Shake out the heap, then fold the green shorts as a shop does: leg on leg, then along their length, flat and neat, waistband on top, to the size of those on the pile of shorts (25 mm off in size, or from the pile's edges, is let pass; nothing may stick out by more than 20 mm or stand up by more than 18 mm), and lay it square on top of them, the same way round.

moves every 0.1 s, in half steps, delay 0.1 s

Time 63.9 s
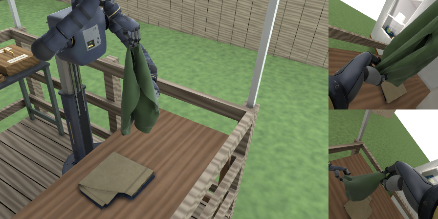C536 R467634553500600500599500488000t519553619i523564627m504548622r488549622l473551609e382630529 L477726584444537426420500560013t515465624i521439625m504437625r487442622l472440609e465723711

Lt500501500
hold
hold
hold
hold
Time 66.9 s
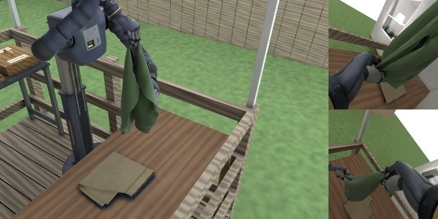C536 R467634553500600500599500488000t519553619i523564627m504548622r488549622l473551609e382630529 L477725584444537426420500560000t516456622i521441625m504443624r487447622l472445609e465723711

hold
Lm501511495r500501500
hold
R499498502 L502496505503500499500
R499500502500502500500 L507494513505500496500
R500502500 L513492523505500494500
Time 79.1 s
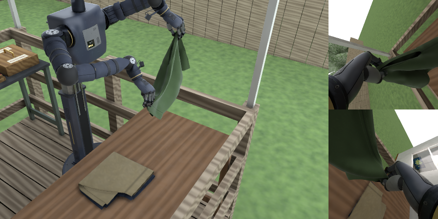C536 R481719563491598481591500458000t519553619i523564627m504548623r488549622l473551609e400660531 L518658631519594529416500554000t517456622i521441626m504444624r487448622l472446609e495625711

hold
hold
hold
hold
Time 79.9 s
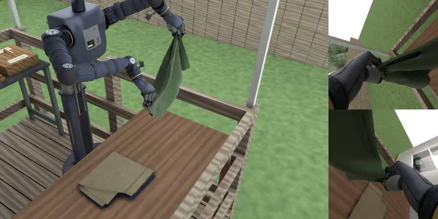C536 R481719563491598481591500458000t519553619i523564627m504548623r488549622l473551609e400660531 L518658631519594529416500554000t517456622i521441626m504444624r487448622l472446609e495625711

hold
hold
hold
hold
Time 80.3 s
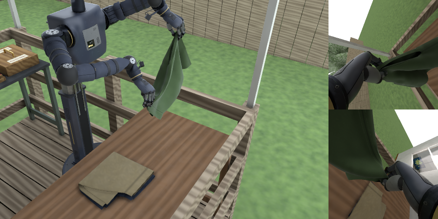C536 R481719563491598481591500458000t519553619i523564627m504548623r488549622l473551609e400660531 L518658631519594529416500554000t517456622i521441626m504444624r487448622l472446609e495625711

hold
hold
hold
hold
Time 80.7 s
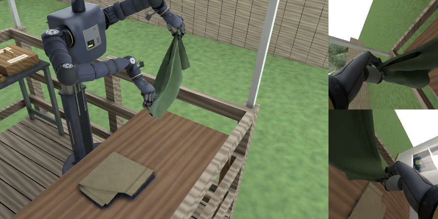C536 R481719563491598481591500458000t519553619i523564627m504548623r488549622l473551609e400660531 L518658631519594529416500554000t517456622i521441626m504444624r487448622l472446609e495625711

hold
hold
hold
hold
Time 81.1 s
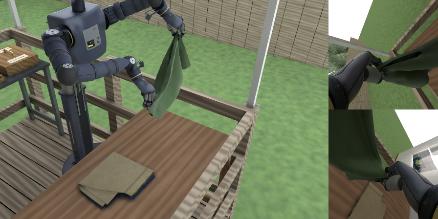C536 R481719563491598481591500458000t519553619i523564627m504548623r488549622l473551609e400660531 L518658631519594529416500554000t517456622i521441626m504444624r487448622l472446609e495625711

hold
hold
hold
hold
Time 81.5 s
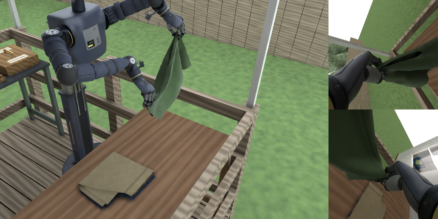C536 R481719563491598481591500458000t519553619i523564627m504548623r488549622l473551609e400660531 L518658631519594529416500554000t517456622i521441626m504444624r487448622l472446609e495625711

hold
hold
hold
hold
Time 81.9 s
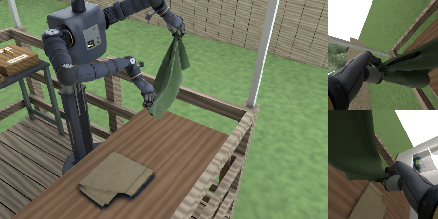C536 R481719563491598481591500458000t519553619i523564627m504548623r488549622l473551609e400660531 L518658631519594529416500554000t517456622i521441626m504444624r487448622l472446609e495625711

hold
hold
hold
hold
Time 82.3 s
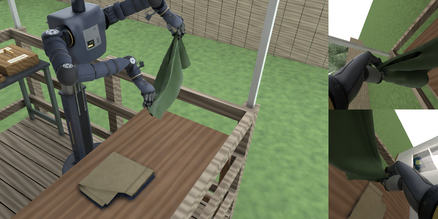C536 R481719563491598481591500458000t519553619i523564627m504548623r488549622l473551609e400660531 L518658631519594529416500554000t517456622i521441626m504444624r487448622l472446609e495625711

hold
hold
hold
hold
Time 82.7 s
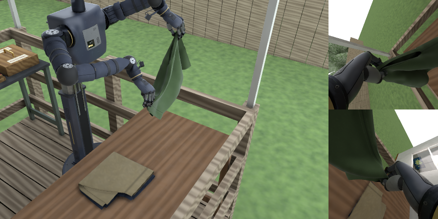C536 R481719563491598481591500458000t519553619i523564627m504548623r488549622l473551609e400660531 L518658631519594529416500554000t517456622i521441626m504444624r487448622l472446609e495625711

hold
hold
hold
hold
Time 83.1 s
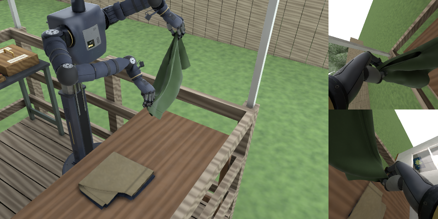C536 R481719563491598481591500458000t519553619i523564627m504548623r488549622l473551609e400660531 L518658631519594529416500554000t517456622i521441626m504444624r487448622l472446609e495625711

hold
hold
hold
hold
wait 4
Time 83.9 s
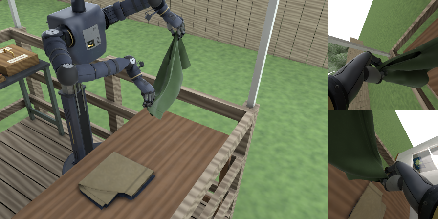C536 R481719563491598481591500458000t519553619i523564627m504548623r488549622l473551609e400660531 L518658631519594529416500554000t517456622i521441626m504444624r487448622l472446609e495625711

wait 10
R498496499 L498498504
R496494500 L499500506
R493492501 L499502511499500502500
R490490502 L497504514496500503500
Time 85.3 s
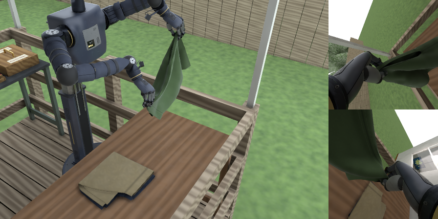C536 R480718563491598481591500458000t519553619i523564627m504548623r488549622l473551609e399659531 L518658632518594529416500554000t517456622i521441626m504444624r487448622l472446609e495625712

R487486502499502502500 L496508516496500503500
R484484505 L497512519495500504500
R480482503 L495514522495498504500
R478480502499502502500 L494516524495500504500
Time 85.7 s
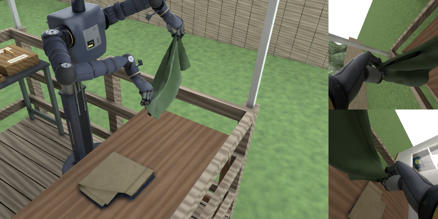C536 R477716564491598481590501457000t519553619i523564627m504548623r488549622l473551609e397658530 L518661636516595526416499554000t517456622i521441626m504444624r487448622l472446609e495628717

R476478503 L493520526495500506500
R473476504499502502500 L491522527493500505500
R470474505499502502500 L491524527493500505500
R470474505499502502500 L491528527492500507500
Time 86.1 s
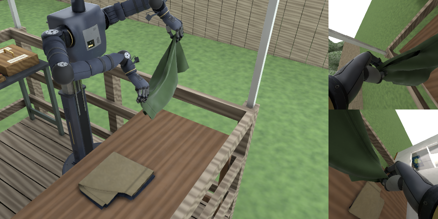C536 R472712564489597480590501456000t519553619i523564627m504548623r488549622l473551609e395656529 L516667641512597521416499554000t517456622i521441626m504444624r487448622l472446609e495632725

R470474505501502503500 L489532526494498508500
R469472504500502504500 L488532523494498508500
R469472504498502504500 L487532520492500507500
R469472504499502502500 L485534519492500507500e490518536
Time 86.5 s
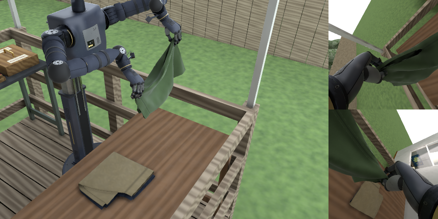C536 R465706565487597480589503455000t519553619i523564627m504548623r488549622l473551609e392654528 L513674646507598516416497554000t517456622i521441626m504444624r487448622l472446609e494638733

R469472504499502502500 L484534519492500507500
R470474505499502502500e489482499 L483532516493500505500
R473474504501502503500 L485532512495500506500
R474476502501502503500 L486532510495500506500
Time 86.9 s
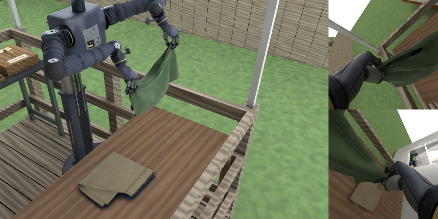C536 R458701566486597480589503454000t519553619i523564627m504548623r488549622l473551609e388650527 L510682650502599510416496554000t517456622i521441626m504444624r487448622l472446609e492643739

R474478502499502502500 L485530508495500506500
R477480501499502502500 L486528506495500506500
R480480503499502502500 L486522506495498504500
R483484502499502502500 L487518504495498504500
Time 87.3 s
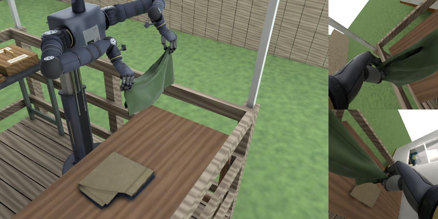C536 R453697567484597480588504452000t519553619i523564627m504548623r488549622l473551609e386648526 L507689651498600506416495554000t517456622i521441626m504444624r487448622l472446609e491646743

R486486502 L490516502496500503500
R488488501 L495512502497500501500
R493490501 L495508502497500501500
hold
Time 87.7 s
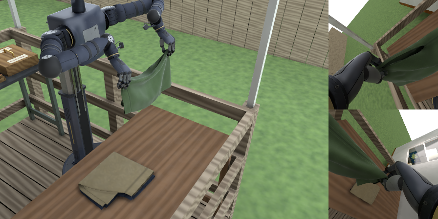C536 R450694567484596479588505452000t519553619i523564627m504548623r488549622l473551609e385647526 L505693651496600503416495554000t517456622i521441626m504444624r487448622l472446609e490648745

R497496501 L497498501
hold
hold
hold
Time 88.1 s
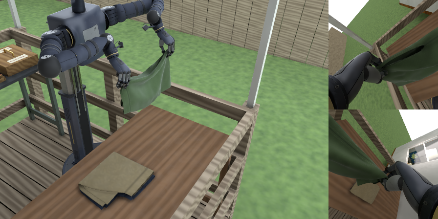C536 R450694567484596479588505452000t519553619i523564627m504548623r488549622l473551609e385647526 L504694651496600503416495554000t517456622i521441626m504444624r487448622l472446609e490648745

hold
hold
hold
hold
hold
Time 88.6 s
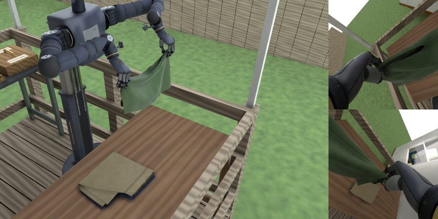C536 R450694567484596479588505452000t519553619i523564627m504548623r488549622l473551609e385647526 L504694651496600503416495554000t517456622i521441626m504444624r487448622l472446609e490648745

hold
hold
hold
hold
R497496496
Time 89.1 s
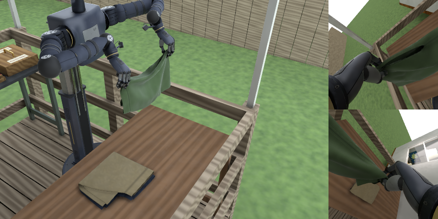C536 R450694567484596479588505452000t519553619i523564627m504548623r488549622l473551609e385647526 L504694651496600503416495554000t517456622i521441626m504444624r487448622l472446609e490648745

R495496493
R492496489
R490496488
R490498488
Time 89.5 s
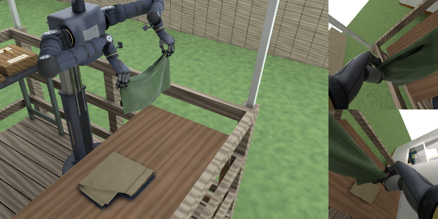C536 R449694565484596479588505452000t519553619i523564627m504548623r488549622l473551609e382648525 L504694651496600503416495554000t517456622i521441626m504444624r487448622l472446609e490648745

R493498492
hold
R499496497
hold
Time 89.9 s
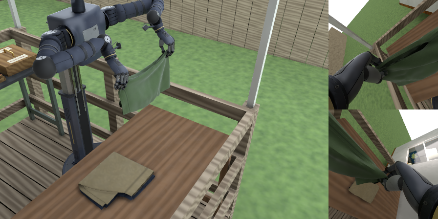C536 R448694564484597479588505452000t519553619i523564627m504548623r488549622l473551609e380648525 L504694651496600503416495554000t517456622i521441626m504444624r487448622l472446609e490648745

hold
Lt504466479
hold
hold
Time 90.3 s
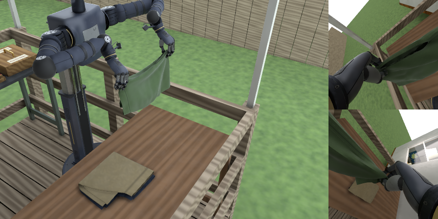C536 R448694564484596479588505452000t519553619i523564627m504548623r488549622l473551609e380648525 L504694651496600503416495554000t517455622i521441626m504444624r487448622l472446609e490648745

Ll500501500
hold
hold
hold
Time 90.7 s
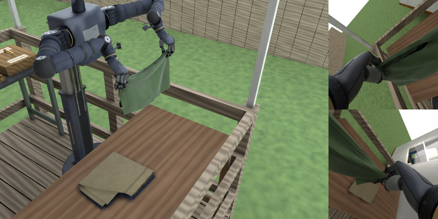C536 R448694564484596479588505452000t519553619i523564627m504548623r488549622l473551609e380648525 L504694651496600503416495554000t517455622i521441626m504443624r487448622l472447609e490648745

hold
hold
R499500502 L500500500
R499506502 L500506500
R498516499e502516501 L499516502e497516501
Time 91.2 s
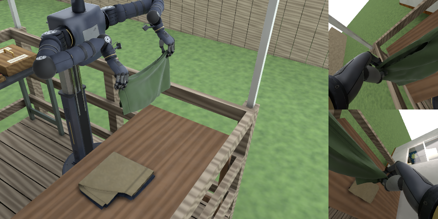C536 R448695564484596479588505452000t519553619i523564627m504548623r488549622l473551609e380648525 L504694651496600503416495554000t517455622i521441626m504443624r487448622l472447609e490649745

R498528499e500530500 L499528502e497530501
R500536500e502540501 L500538500e500538500
R500544500e502540501 L500544500e500540500
R500542500e502540501 L500542500e500540500
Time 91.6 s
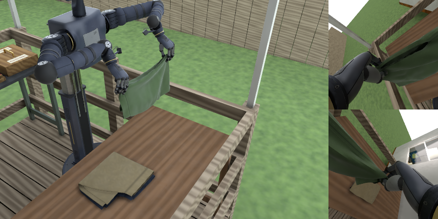C536 R448703564484596479588505452000t519553619i523564627m504548623r488549622l473551609e380656525 L504703651496600503416495554000t517455622i521441626m504443624r487448622l472447609e490656745

R498536499e500540500 L500536500e499540502
R498534499e500538500 L500534500e498536499
R498536499e502540501 L497536501e498540499
R500538500e502542501 L499536502e500542500
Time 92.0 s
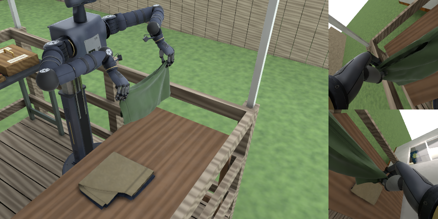C536 R448712564484596479588505452000t519553619i523564627m504548623r488549622l473551609e380665525 L504712651496600503416495554000t517455622i521441626m504443624r487448622l472447609e490665745

R500532500e502536501 L500532500e500536500
R499530502e502534501 L500532500e500534500
R497532501e502534501 L499532502e497534501
R498534499e502538501 L499532502e497538501
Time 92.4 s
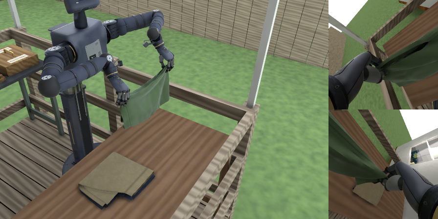C536 R448720564484596479588505452000t519553619i523564627m504548623r488549622l473551609e380673525 L504720651496600503416495554000t517455622i521441626m504443624r487448622l472447609e490672745

R498536499e502540501 L500534500e498540499
R500538500e502542501 L500538500e500542500
R500538500e502542501 L500538500e500542500
R500534500e502538501 L500534500e500540500
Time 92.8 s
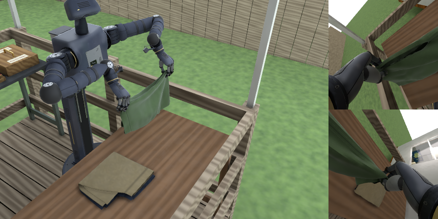C536 R448729564484596479588505452000t519553619i523564627m504548623r488549622l473551609e380681525 L504729651496600503416495554000t517455622i521441626m504443624r487448622l472447609e490681745

R498532499e502536501 L499534502e497536501
R498534499e502538501 L499536502e497538501
R498538499e502542501 L500538500e499544502
R500536500e502540501 L500534500e500540500
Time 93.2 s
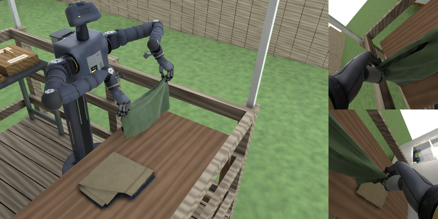C536 R448737564484596479588505452000t519553619i523564627m504548623r488549622l473551609e380690525 L504737651496600503416495554000t517455622i521441626m504443624r487448622l472447609e490690745

R500534500e502538501 L500534500e500536500
R500530500e502536501 L499532502e499536502
R497524501e502532501 L499524502e497534501
R497512501e502522501 L500512500e498524499
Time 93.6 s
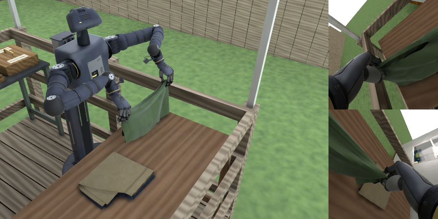C536 R448745564484596479588505452000t519553619i523564627m504548623r488549622l473551609e380698525 L504744652496600503416495554000t517455622i521441626m504443624r487448622l472447609e490698745

hold
hold
hold
hold
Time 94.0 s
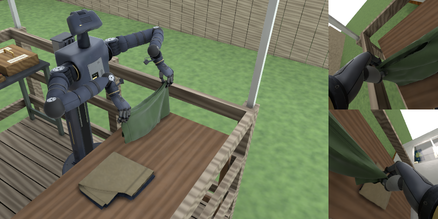C536 R448745564484596479588505452000t519553619i523564627m504548623r488549622l473551609e380699525 L504745651496600503416495554000t517455622i521441626m504443624r487448622l472447609e490699745

Lr500501500
hold
B503500500
B514500500
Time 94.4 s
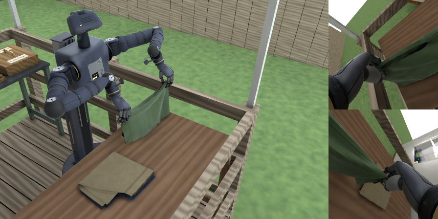C536 R448745564484596479588505452000t519553619i523564627m504548623r488549622l473551609e380699525 L504745651496600503416495554000t517455622i521441626m504443624r487448622l472447609e490699744

L500498500 B529500500
R507502495501502503500 B540500500
L512504495501500503500 B542500500
L505500498 B533500500
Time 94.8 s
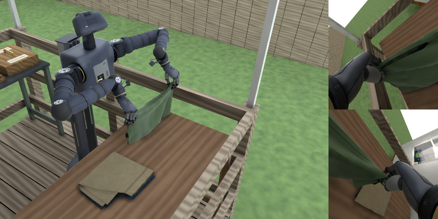C536 R462746556482596480587506451000t519553619i523564627m504548623r488549622l473551609e394699517 L518745644495600503416494554000t517455622i521441626m504443624r487449622l472447609e504699737

Lm501511495 B517500500
hold
hold
hold
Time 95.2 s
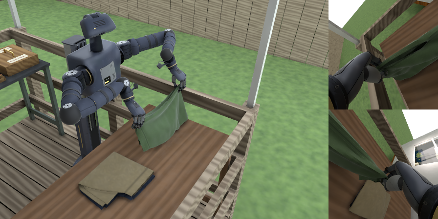C536 R465745554483596479587505451000t519553619i523564627m504548623r488549622l473551609e398699515 L521745642495600503416495554000t517455622i521441626m505444625r487449622l472447609e507699735

hold
hold
hold
hold
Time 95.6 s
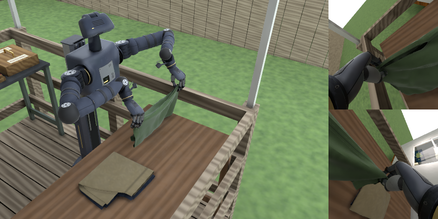C536 R466746554482596480587506451000t519553619i523564627m504548623r488549622l473551609e398699515 L522745642495600503416494554000t517455622i521441626m505444625r487449622l472447609e507699735

hold
hold
R503498499
hold
